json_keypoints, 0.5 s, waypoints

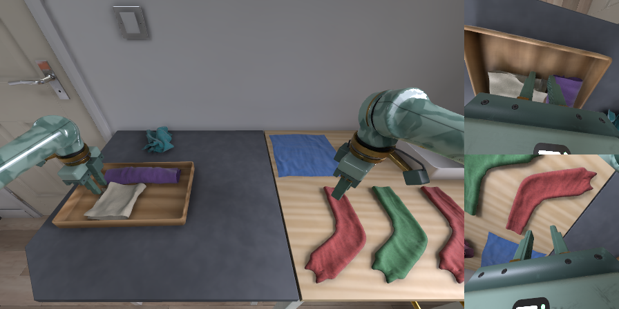R 473 -267 134, 1 0 -100, -65 76 -1, 35. L 565 420 30, 0 0 -100, 100 -1 0, 25. Base. Head 0 42. Camera 193 0 500, 74 0 -67, 0 -100 0
{"right": {"points": [471.3, -267.1, 253.7, 490.8, -287.8, 133.9, 455.3, -246.3, 133.4]}, "left": {"points": [565.2, 419.8, 149.6, 587.8, 419.7, 29.6, 542.8, 420.0, 29.6]}, "base": [0.0, 0.0, 0.000], "head": [-0.002, 0.733]}

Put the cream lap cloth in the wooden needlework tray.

{"right": {"points": [471.3, -267.2, 253.6, 490.7, -287.9, 133.9, 455.2, -246.4, 133.4]}, "left": {"points": [562.5, 429.3, 172.0, 592.5, 429.4, 52.0, 532.4, 429.3, 52.0]}, "base": [0.0, -0.2, 0.000]}
